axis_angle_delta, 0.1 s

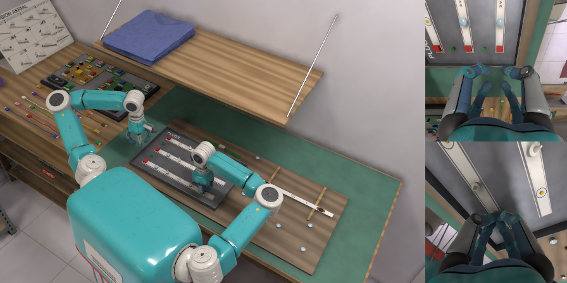R 374 13 860, 0 0 -100, 41 -91 0, 0, tips 0 -6 123, 7 0 124, 0 7 123, -8 0 123. L 335 337 946, -1 0 -100, -59 -81 0, 29, tips 0 21 123, 21 0 123, 0 -21 123, -21 0 123. Base. Camera -349 -623 2116, 54 45 -71, 66 -75 3

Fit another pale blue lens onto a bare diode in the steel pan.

right position: 0.2 -2.1 1.8; rotation: 0.92 0.30 -0.25 0.1; gripper: 0.9; thumb: 0.0 -0.9 0.0; index: 0.6 0.0 -0.2; middle: 0.0 0.7 -0.1; ring: -0.6 0.0 -0.1
left position: 0.0 0.0 0.1; rotation: 0.18 -0.95 0.26 0.1; gripper: 2.9; thumb: 0.0 0.0 0.0; index: 0.0 0.0 0.0; middle: 0.0 -0.1 0.0; ring: 0.0 0.0 0.0
base: 0.0 0.0 0.0
